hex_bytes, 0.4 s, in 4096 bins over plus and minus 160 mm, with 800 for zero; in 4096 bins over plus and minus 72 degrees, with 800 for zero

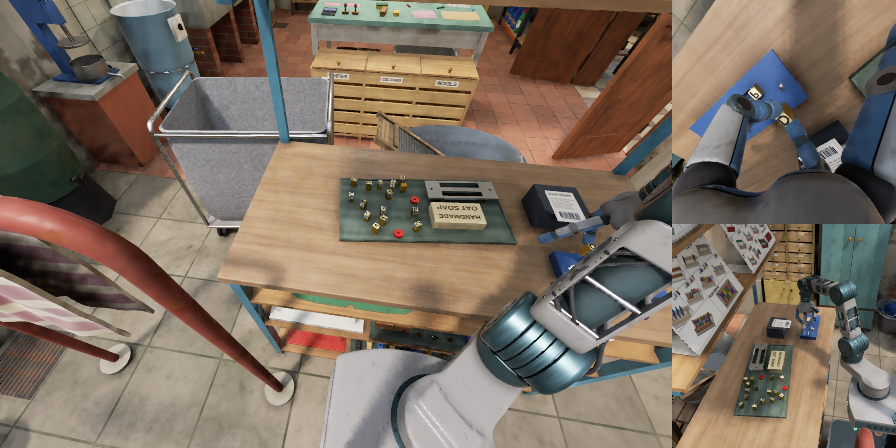R 608 545 356, -1 100 -1, 6 1 100, 13, tips 0 -16 157, 126 0 136, 0 16 157, -126 0 136. Base. Camera 651, 0 79 61, 100 0 0

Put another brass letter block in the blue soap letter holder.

47479D8E4801802888FF2800800800800800800800800800800800800800800800
